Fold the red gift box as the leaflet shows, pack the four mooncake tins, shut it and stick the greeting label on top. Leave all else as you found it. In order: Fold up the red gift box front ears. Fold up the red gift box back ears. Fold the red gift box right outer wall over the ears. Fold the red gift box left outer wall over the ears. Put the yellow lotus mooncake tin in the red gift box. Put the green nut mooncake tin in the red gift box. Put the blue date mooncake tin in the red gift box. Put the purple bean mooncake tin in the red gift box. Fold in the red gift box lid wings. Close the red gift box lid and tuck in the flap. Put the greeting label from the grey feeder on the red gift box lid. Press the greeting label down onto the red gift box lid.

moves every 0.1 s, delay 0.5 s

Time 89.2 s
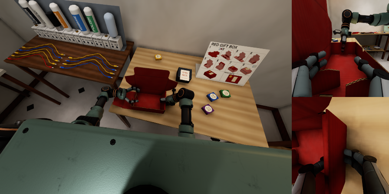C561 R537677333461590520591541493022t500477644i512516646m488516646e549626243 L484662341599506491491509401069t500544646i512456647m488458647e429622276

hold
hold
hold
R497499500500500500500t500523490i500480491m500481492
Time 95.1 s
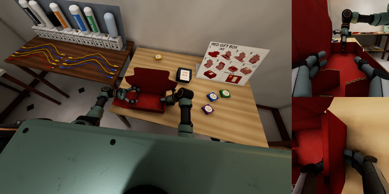C561 R537677333462591519591540492016t500483643i512516645m488516645e549626243 L484662341599506491491509401069t500544646i512456647m488458647e429622276

hold
hold
hold
R499501501501500499500t500519491i500483493m500484494 L499507498497500499500t500502500i500499500m500497500
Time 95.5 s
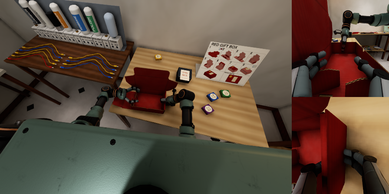C561 R537677332460589523590543494015t500483643i512515645m488515645e550627241 L484662341599506491491509401069t500544646i512456647m488458647e429622276

R499503501503500497500t500516493i500486494m500487495 L499503499498500500500t500505500i500496500m500494500
R499504501505500497500t500513495i500488496m500489497 L500499499499500500500t500507500i500494500m500492500
R499504500507500497500t500511496i500490496m500491497 L500497500t500507500i500494500m500492500
R499504499512500498500t500510496i500491497m500493498 L500497500500500499500t500506500m500493500
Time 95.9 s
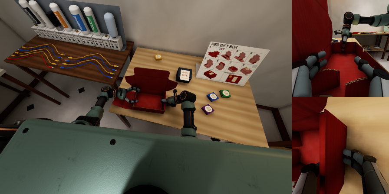C561 R537677332457587525589545496013t500484642i512514645m488514644e552627239 L484662340599506491491509401069t500544646i512456647m488458647e429622276

R500503498516500499500t500510496i500492497m500494498 L500498499500500499500m500495499
R500502497517500499500i500493498m500496500 Lt500501500m500498500
R500502497518500498500t500510497i500494498 Lm500500499
R501501498518500498500t500509497m500497500 Lt500499500m500501500
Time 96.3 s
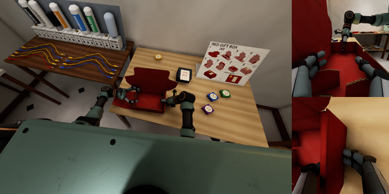C561 R537677332461587529591541497013t500483643i512514645m488513644e549627236 L485661340599507491490509401079t500549646i512452647m488454647e429622274

R501500498517499498500
R501501497517499498500i500495498m500496499
R502503497517499498500t500508497i500494498 L501500500
R502507497512499498500m500494498
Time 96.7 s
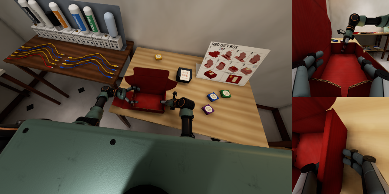C561 R537677332463580547592539506014t500482643i512514645m488513644e547626224 L485661340599506491490509401087t500553646i512450647m488448647e428622274

R502512496507499499500
R502515496
R502518496504498500500
R502521496
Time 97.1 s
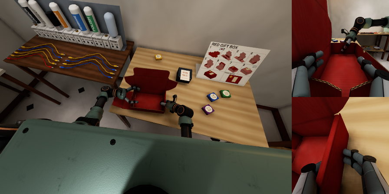C561 R537676332466570562593534513014t500483643i512514646m488515645e546625218 L485661340599506491490509401085t500552646i512450647m488449647e429622274

R502523496
R501523496504496499500
R501523495
Rt500508498i500495498 L503501502
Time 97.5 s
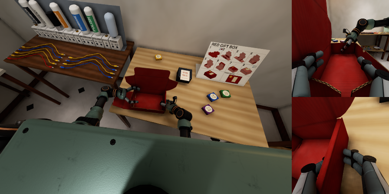C561 R538676334469566568594531513014t500483643i512514646m488514645e545624217 L485661340599506491490509401085t500552646i512450647m488449647e429622275

R501523496 Lt500500499
hold
hold
Lt500501500
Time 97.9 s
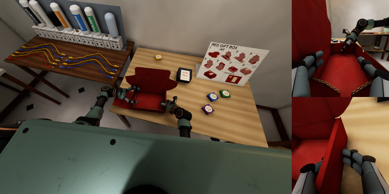C561 R539677334471567568595530510013t500482643i512512645m488513644e545624218 L485661341599506491490509401085t500552646i512450647m488449647e430622276

hold
R500518496
R499511497503494500500 L503500502
R500506498500494501500 L504499501
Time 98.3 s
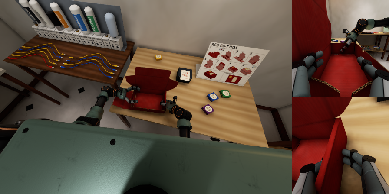C561 R539676334471567568595530510013t500482643i512512645m488512644e545624218 L485661341599506491490509401085t500551645i512450647m488449647e430622276

R501502498496495502500 L505498500
R504499496491496504500 L507498499
R506497495486496505500 L509498499t500500501
R509497496484497505500t500510497i500493498m500493498 L511499498
R511498498484499503500 L512499497
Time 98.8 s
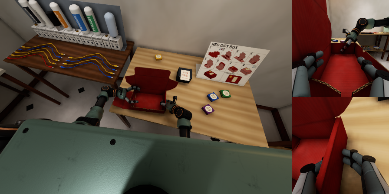C561 R538676333470570565595530511013t500482643i512512645m488513645e544624217 L485660340599507491490509401086t500552645i512450647m488449647e429622274

R512500500484500502500 L513499496
R513500501484500501500t500512496 L512499497
R514501501484500501500 L513500498
R513501500485500501500 L513500498
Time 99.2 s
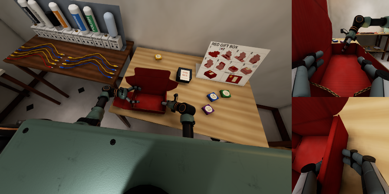C561 R540675331464579550592538508013t500482644i512512644m488512645e550626223 L488660339599506491490509401086t500552646i512450647m488450647e430622273

R510501500489500500500 L509500498
hold
hold
R500501498 L500499498
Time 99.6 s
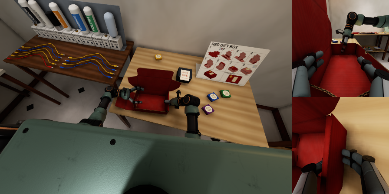C561 R544676331462587533592540500012t500482645i512511644m488512645e556627232 L493660339599506491490509401085t500552646i512450647m488450647e433623272

Rt500513495i500496500m500494498
Rt500512495
R497501500498500498500t500505498i500498500m500497499
R493501501495500496500t500499500i500500499m500501500
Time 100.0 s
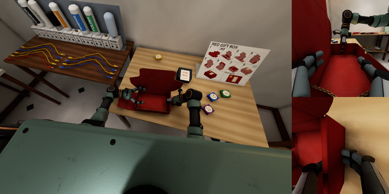C561 R548676331462590522592540495012t500482645i512510644m488511645e560627240 L496660338599506491490509401085t500552646i512450647m488450647e435624271

R491502502493500494500t500498500i500502500m500502500
R492503502493500493500t500497500i500503500m500503500
R495503502493500493500t500496500i500504500m500504500
R497504501493500493500t500497500 L500499499
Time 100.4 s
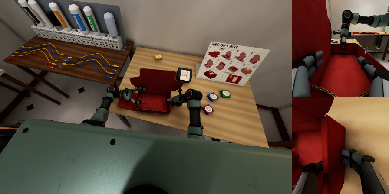C561 R547676331463591521592538494012t500482645i512511645m488512645e559627240 L496660338599506491490509401085t500552646i512450647m488450647e435624271

R499503500495500495500t500500499i500503500
Rt500502500i500501500
Rt500502500
Rt500502500
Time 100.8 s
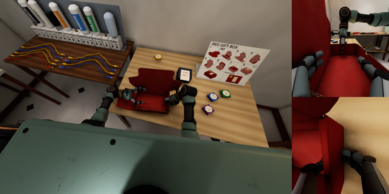C561 R545677331472595511595529491019t500478645i512514644m488515645e552626246 L496660338599506491490509401085t500552646i512450647m488450647e435624271

hold
hold
hold
R501500498
Rt500502500
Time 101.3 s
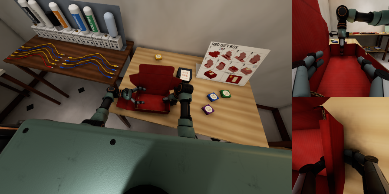C561 R545678332476597506596524489022t500477645i512516644m488516645e549625249 L496660338599506491490509401085t500552646i512450647m488450647e435624271

hold
Rt500502499
hold
R501499499t500500501i500500502m500498501
R502499499t500499501i500505503
R502500499i500504502m500498501
R503500499m500497501
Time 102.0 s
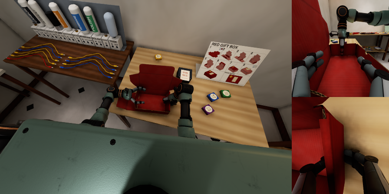C561 R545678331476597506596524489021t500478645i512516644m488517645e550625249 L496660338599506491490509401085t500552646i512450647m488450647e435624271

R503500499500500501500m500496501
R503500499501500503500i500501500m500495500
R503499498501500504500t500510497i500493498m500494498
R502499498502500506500t500523491i500484494m500487493
R502499499502500506500t500532484i500476490m500479489
